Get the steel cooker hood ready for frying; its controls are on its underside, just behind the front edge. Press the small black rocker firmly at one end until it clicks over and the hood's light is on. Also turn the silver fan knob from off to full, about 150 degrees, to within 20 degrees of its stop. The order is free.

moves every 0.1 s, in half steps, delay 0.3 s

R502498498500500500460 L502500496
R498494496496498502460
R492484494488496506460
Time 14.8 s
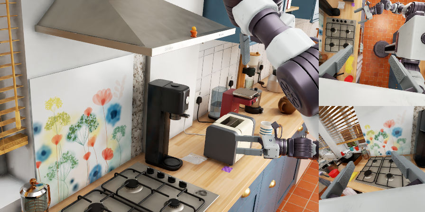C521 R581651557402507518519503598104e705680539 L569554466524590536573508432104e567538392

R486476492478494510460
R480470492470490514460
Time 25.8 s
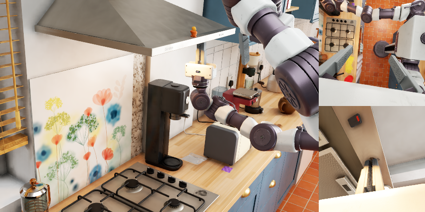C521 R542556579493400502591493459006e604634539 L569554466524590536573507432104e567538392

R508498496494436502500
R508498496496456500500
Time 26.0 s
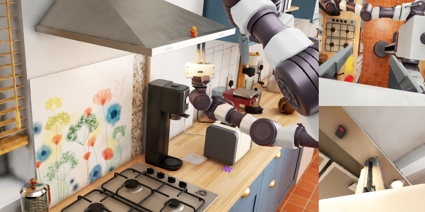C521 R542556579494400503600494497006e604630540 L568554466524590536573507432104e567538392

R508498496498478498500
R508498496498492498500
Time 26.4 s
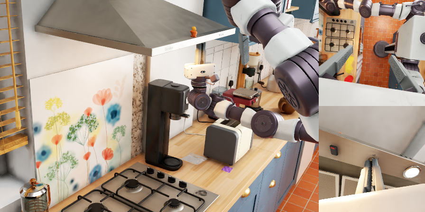C521 R542556579495400503592496540006e606624544 L569554466524590536573507432104e567538391

R510498496498502498518
hold
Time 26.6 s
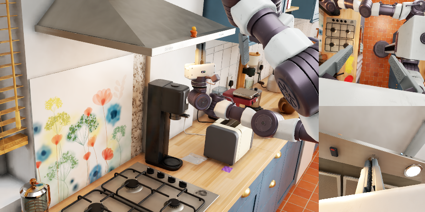C521 R542556579495400503591496541006e606623544 L569554466524590536573507432104e567538391

hold
hold
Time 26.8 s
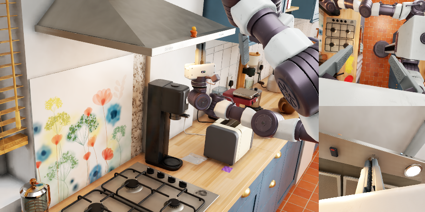C521 R542556579495400503591496541007e606624544 L569554466524590536573507432104e567538391

hold
R506498498500502500500 L504500500
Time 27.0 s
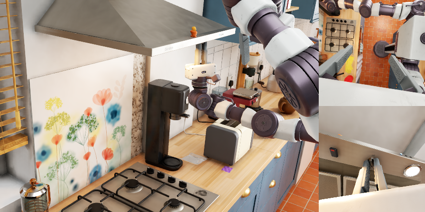C521 R542556579494400504591496541016e606624544 L569554466524590536573507432104e567538391

R506500498
R508516496
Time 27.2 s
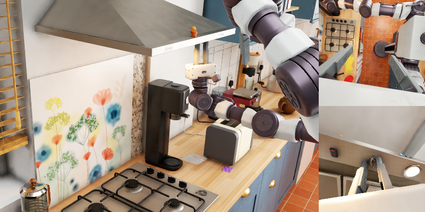C521 R542556579494400504591496540024e606624544 L569554466524590536573507432104e567538392

R510538494
R514566492496500496500
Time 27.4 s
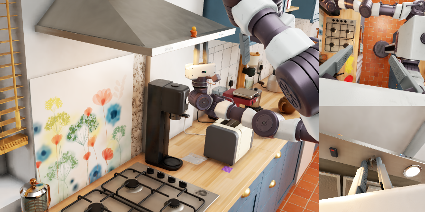C521 R542556579494400504592496540024e606624544 L569554466524590536573507432104e567538392

R518576488496500492500e504570482
R516554488e498570470
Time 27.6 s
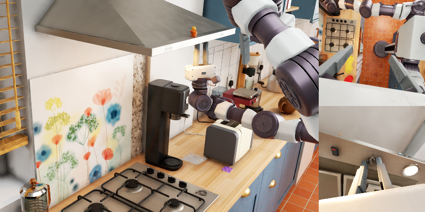C521 R542560579494400504592496540024e606627544 L569554466524590536573507432104e567538392

Re494554466
R510498492e496540470
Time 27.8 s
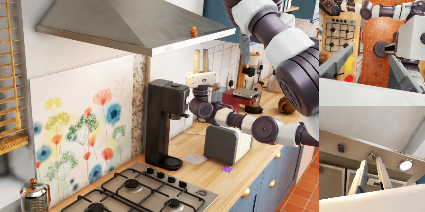C521 R543567578492400505592495540024e606629543 L569554466524590536573507432104e567538392

R508498494e500534478
R506498496498500500500e502528484
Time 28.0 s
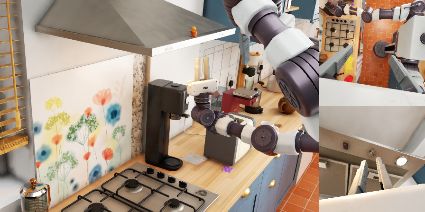C521 R544571578490401506592493540024e606638540 L569554466524590536573507432104e567538392

Re504524490
Re506520494
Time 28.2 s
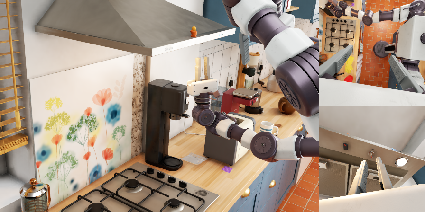C521 R544571577490401505592493540024e605645535 L569554466524590536573507432104e567538392

Re510522498
hold
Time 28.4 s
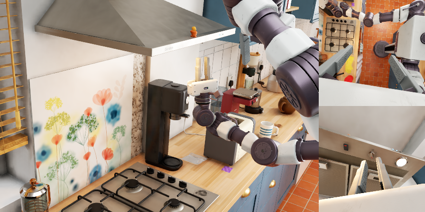C521 R544571577490401506591493540024e606646533 L569554466524590536573507432104e567538392

Re510514504
hold
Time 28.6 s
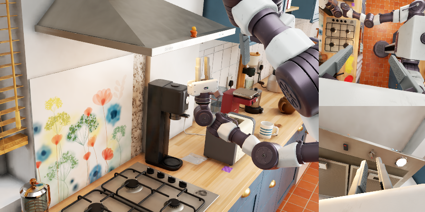C521 R544571577490401506591493540024e607650532 L569554466524590536573507432104e567538392

Re508508508
R512510494496500494540
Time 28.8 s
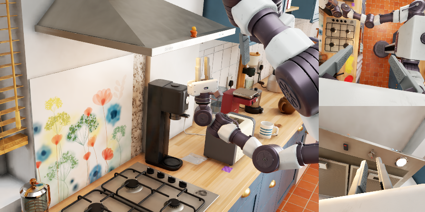C521 R544571577490401506591493540024e607651532 L569554466524590536573507432104e567538392

R526532484488500482540
R536540476480500472540e545600441
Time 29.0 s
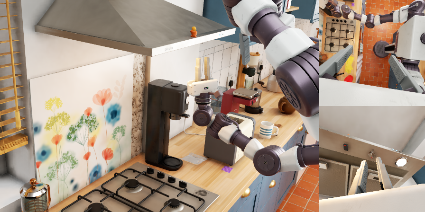C521 R544571577490401506591494540024e608653532 L569554466524590536573507432104e567538392

R542532473478500470540e547590439
R544518471478500470540e541570444
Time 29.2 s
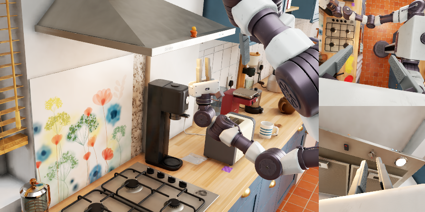C521 R545573576487401508591491540027e610656531 L569554466524590536573507432104e567538392

R544512473478502470540
R544510471480500470540
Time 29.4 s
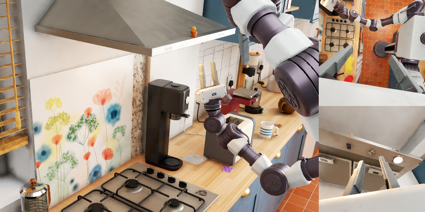C521 R549577574475404515590484541043e615667525 L569554466525590536573507432104e567538392

R546508471480500470539
R544506473482500474500
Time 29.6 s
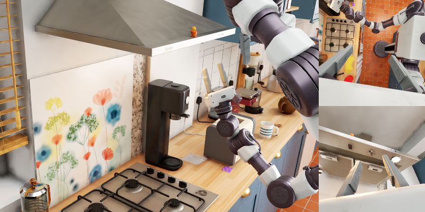C521 R555579570462411525587475543065e622678515 L569554466524590536573507432104e567538392

R538502474486500480500
R528500482490500488500
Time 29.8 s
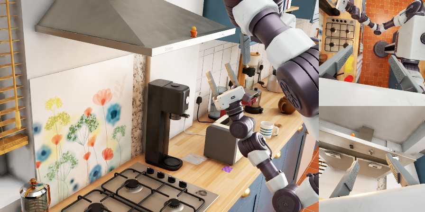C521 R558580568455416529584470544079e624681513 L569554466524590536573507432104e567538392

R514498492
hold
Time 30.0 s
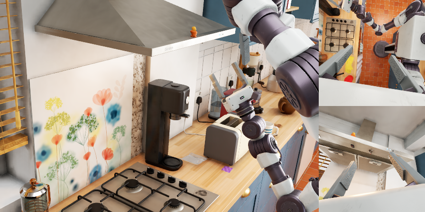C521 R563581564446424536581465547101e627685508 L569554466524590536573507432104e567538392

hold
hold
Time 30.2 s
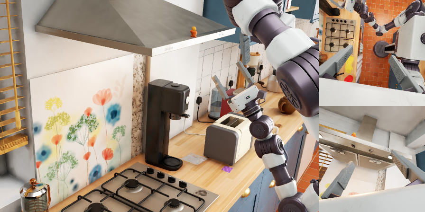C521 R565581563445426537580464548104e628685508 L569554466524590536573507432104e567538392

hold
hold
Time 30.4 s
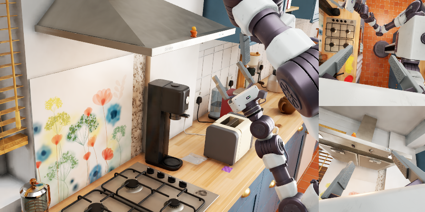C521 R565581563444426537580464548104e628685507 L569554466524590536573507432104e567538392

hold
hold
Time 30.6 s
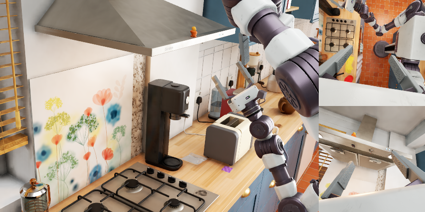C521 R564581563445425537580464548104e628685507 L569554466524590536573507432104e567538392

hold
hold
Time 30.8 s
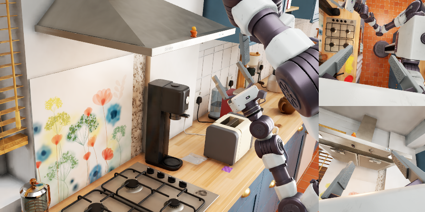C521 R565581563445425537580464548104e628685507 L569554466524590536573507432104e567538392

hold
hold
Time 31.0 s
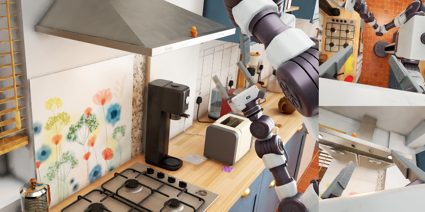C521 R565581563445425537580464548104e628685507 L569554466524590536573507432104e567538392

hold
hold
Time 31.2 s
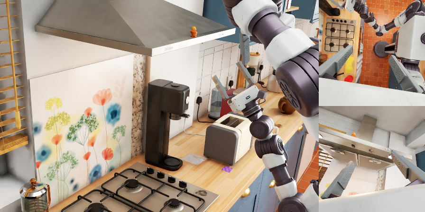C521 R565581563445425537580464548104e628685507 L569554466524590536573507432104e567538392

hold
hold
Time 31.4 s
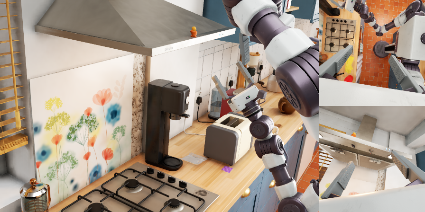C521 R565581563445425537580464548104e628685507 L569554466524590536573507432104e567538392

hold
hold
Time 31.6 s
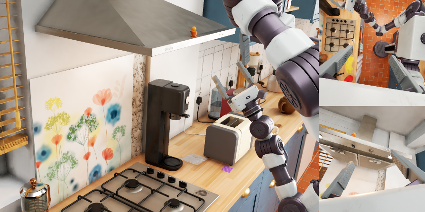C521 R565581563445425537580464548104e628685507 L569554466524590536573507432104e567538392

hold
hold
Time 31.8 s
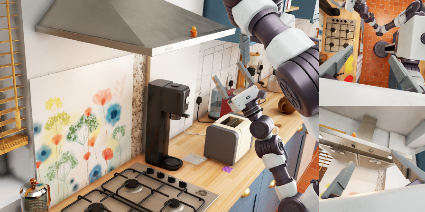C521 R565581563445425537580464548104e628685507 L569554466524590536573507432104e567538392

done
